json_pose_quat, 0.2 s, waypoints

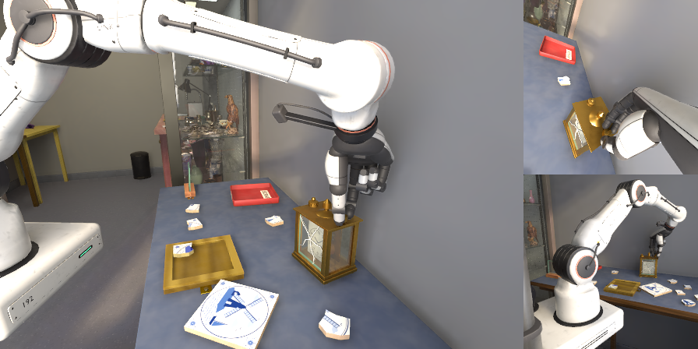R 772 80 158, -1 0 -100, 43 90 -1, 14, tips 22 49 177, 34 83 178, 9 84 178, -14 60 80, -31 60 73. Base. Camera 627 -439 398, -4 95 -30, 100 4 -1
{"arm": {"position": [0.772, 0.080, 0.158], "rotation": [0.003, -0.219, -0.976, 0.003], "gripper": 0.014, "thumb": [0.022, 0.049, 0.177], "index": [0.034, 0.083, 0.178], "middle": [0.009, 0.084, 0.178], "ring": [-0.014, 0.060, 0.080], "little": [-0.031, 0.060, 0.073]}, "base": [0.000, 0.000, 0.000]}

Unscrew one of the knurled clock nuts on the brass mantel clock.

{"arm": {"position": [0.772, 0.080, 0.159], "rotation": [0.008, -0.189, -0.982, -0.001], "gripper": 0.000, "thumb": [0.021, 0.058, 0.174], "index": [0.033, 0.079, 0.176], "middle": [0.009, 0.080, 0.176], "ring": [-0.015, 0.061, 0.079], "little": [-0.031, 0.060, 0.072]}}
